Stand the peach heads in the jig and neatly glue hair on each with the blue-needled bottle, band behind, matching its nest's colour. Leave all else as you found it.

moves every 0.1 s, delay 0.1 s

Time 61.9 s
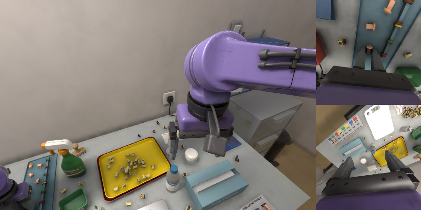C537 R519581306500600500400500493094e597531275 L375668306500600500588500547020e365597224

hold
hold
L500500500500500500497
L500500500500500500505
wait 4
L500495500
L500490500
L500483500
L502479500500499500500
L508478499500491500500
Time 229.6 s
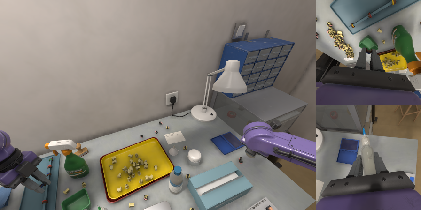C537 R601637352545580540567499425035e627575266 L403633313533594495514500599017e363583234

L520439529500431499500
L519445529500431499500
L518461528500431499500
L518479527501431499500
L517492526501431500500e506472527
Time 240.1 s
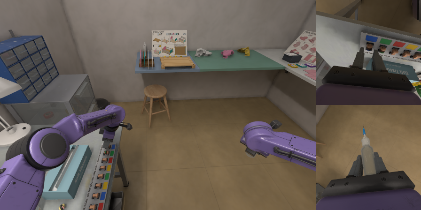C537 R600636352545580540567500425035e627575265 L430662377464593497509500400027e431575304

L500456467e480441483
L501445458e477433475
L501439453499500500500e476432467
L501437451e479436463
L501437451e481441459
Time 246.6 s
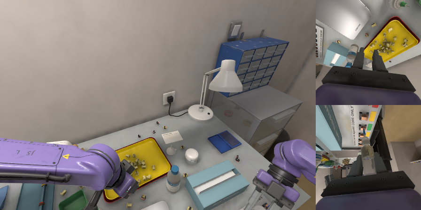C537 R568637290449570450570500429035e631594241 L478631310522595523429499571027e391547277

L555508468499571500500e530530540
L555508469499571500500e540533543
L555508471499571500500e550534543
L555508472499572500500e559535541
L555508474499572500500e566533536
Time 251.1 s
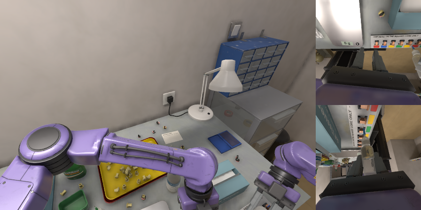C537 R571639290448569449570500428034e631594241 L525638286506595471598500520027e439574304

hold
hold
hold
hold
hold
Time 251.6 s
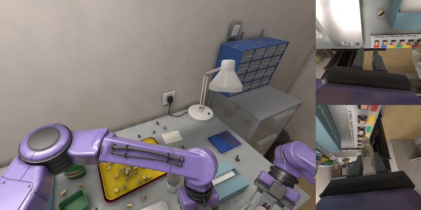C537 R571639290448569449570500428034e631593241 L525638286506595471598500520027e439574304

hold
hold
hold
hold
hold
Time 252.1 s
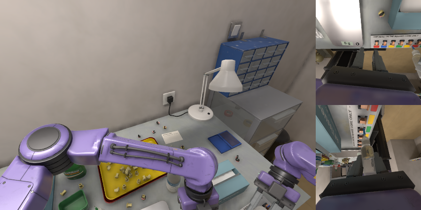C537 R571639290448569449570500428034e631593241 L525638286506595471598500520027e439574304

hold
hold
hold
hold
hold
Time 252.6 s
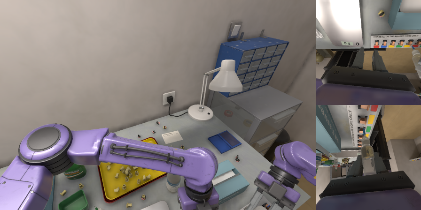C537 R571639290448569449570500428034e631593241 L525638286506595471598500520027e439574304

hold
R509500504500500500509
R518500508
R525500511
R526500512
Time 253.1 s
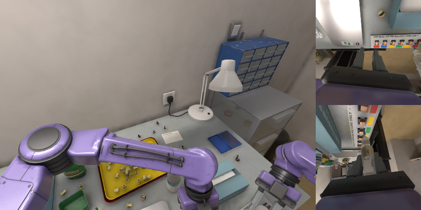C537 R573639291448569449570500428034e631593241 L525638286506595471598500520027e439574304

R520500508
hold
hold
hold
hold
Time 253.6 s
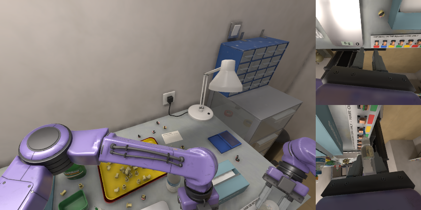C537 R580639294448568449570500428035e631592242 L525638286506595471598500520027e439574304

R500499501500500500507
hold
hold
hold
hold
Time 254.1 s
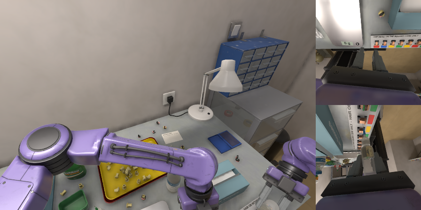C537 R580639295448568449570500428034e631592242 L525638286506595471598500520027e439574304

hold
hold
hold
hold
hold
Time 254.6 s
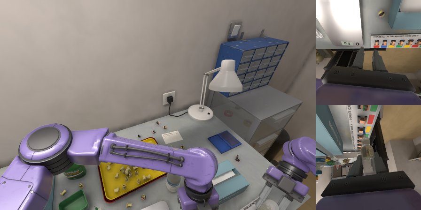C537 R580639295448568449570500428034e631592242 L525638286506595471598500520027e439574304

hold
hold
hold
hold
hold
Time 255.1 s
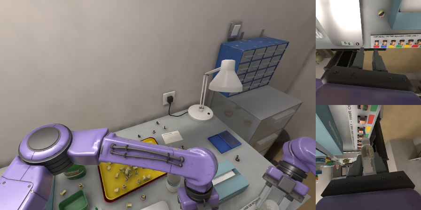C537 R580639295448568449570500428034e631592242 L525638286506595471598500520027e439574304

hold
hold
hold
hold
hold
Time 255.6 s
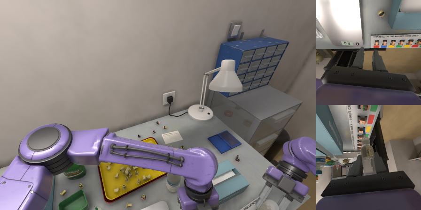C537 R580639295448568449570500428034e631592242 L525638286506595471598500520027e439574304

hold
R505498502500500500509
R510496504
R513493506
R512491506
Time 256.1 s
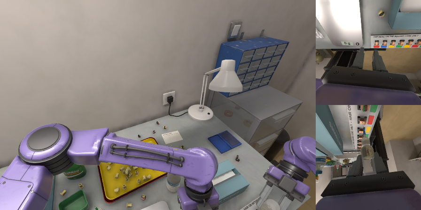C537 R581638295448568449570500428034e631592242 L525638286506595471598500520027e439574304

R509492504
hold
hold
R500499500
hold
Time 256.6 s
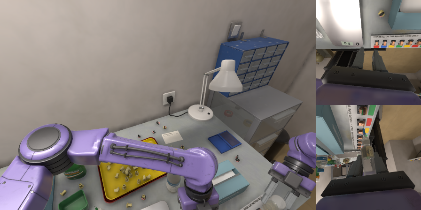C537 R585636297448569449570500428035e631591243 L525638286506595471598500520027e439574304

hold
R504497511 L494495509501495500500
R509494523501500498500 L487488520501489500500
R515491539511500489500 L476477538502479501500
R518491550522500477500 L467470552503472501500e458477493
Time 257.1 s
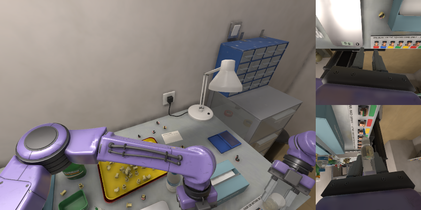C537 R585635299448568449570500428035e631590245 L524637288507596472597500524027e437572305

R518495556531500468500 L460467562504466502500e453476490
R516500558536500463500 L456469565504463502500e454479488
R512504559539500461500 L452478568504460503500e456481486
R507506559540500460500 L449487570503459503500e461486486
R500506558540500460500 L445494570503457504500e465489486
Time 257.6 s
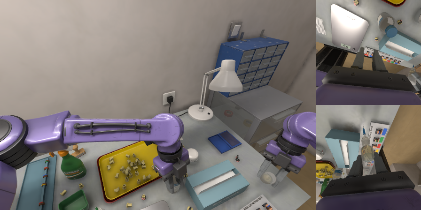C537 R592634319480596479570499428035e631584252 L510625311516597481578500563027e420564301

R492504556540500460500 L442496569503456504500e469491486
R484501555540499460500 L438497566503455505500e472490486
R478499553538499463500 L435496563502454505500e475490486
R473500546528498474500 L431497559501453506500e477491486
R472501537517498485500 L428497554501452506500e479492486
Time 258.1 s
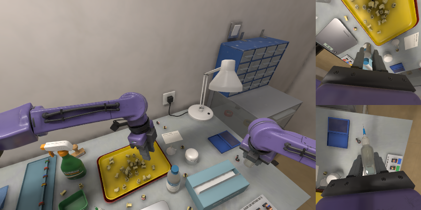C537 R590636341533590529569498427035e627576264 L487623337517598495529500596027e407560295

R478502523 L424497548500451506500
R487501512 L421496542500451506500
L417495534499451506500
L415495527498451506500e481493484
L413495519497451505500e480495483
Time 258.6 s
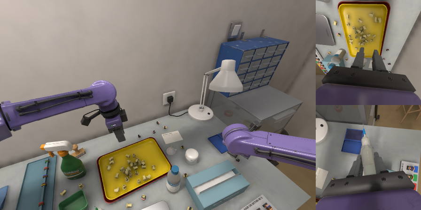C537 R582637351544580542570499428035e621569276 L457622356511599504464500593027e400556289

R500500500 L411497513497452504500e479497483
L410497507496453504500e479497481
L410497501496454504500e480498482
L412498496495455503500e481500482
L414502492495456502500e481503483
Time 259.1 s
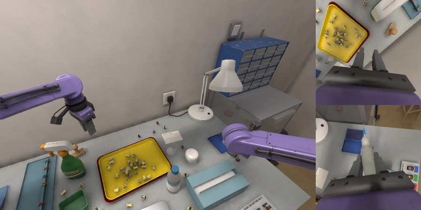C537 R582637351544580542570500428035e621569276 L423621362503600503415501552027e391555282

L418515490495459502500
L421529488496461501500
L424539486496463501500
L426544485496464501500
L431548485496467500500e488525497
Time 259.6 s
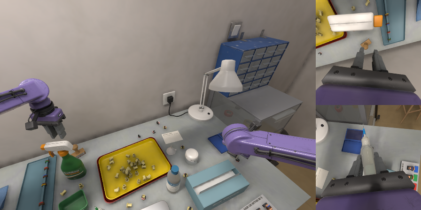C537 R582637351544580542570500428035e621569277 L391627358501600497400501498027e384558277

L438553486497470500500e490529501
L452564489498478500500e494534506
L467572492499485500500e499535510
L481568495499491500500e503534512
L489555498500495500500
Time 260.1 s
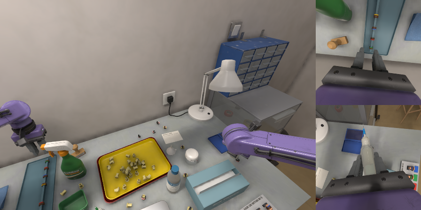C537 R582636351544580542570500428035e621569277 L368649353503600493408500461027e381569278

L495534499
hold
hold
hold
hold
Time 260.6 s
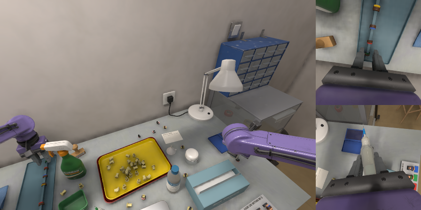C537 R582636351544580542570500428035e621568276 L365663352504600493410500457027e382576281

hold
L500504501
L500509501500499500500
L500512501
L500513500
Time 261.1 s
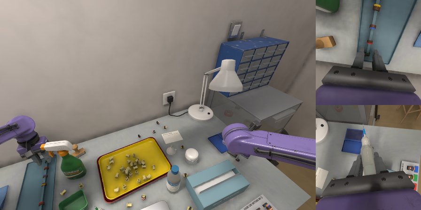C537 R582636351544580542570500428035e621568277 L365664353503600494410500457027e382577281

L500510500
hold
L500503500
hold
hold
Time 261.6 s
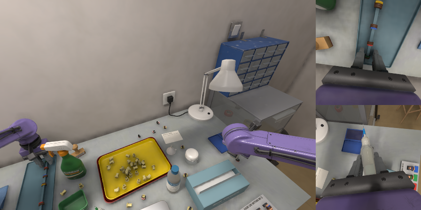C537 R582636351544580542570500428035e621568276 L365668353504600493410500457027e383579282

L500500500500500500487
hold
hold
hold
hold
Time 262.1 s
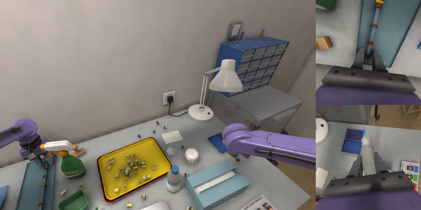C537 R582636351544580542570500428035e621568276 L365668353504600493410500457027e383579282

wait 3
L500500500500500500496
hold
hold
L500495500
L500490500
L500484500
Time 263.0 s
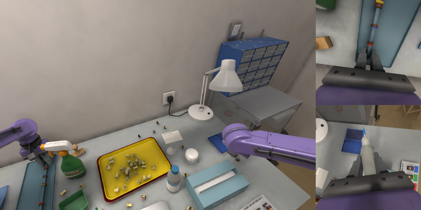C537 R582636351544580542570500428035e621568276 L365668353504600493410500457017e383579282

L500479499
L502474500500501500500
L504466500500503500500
L507451501500505500500e495476489
L511437501499508500500e496472488
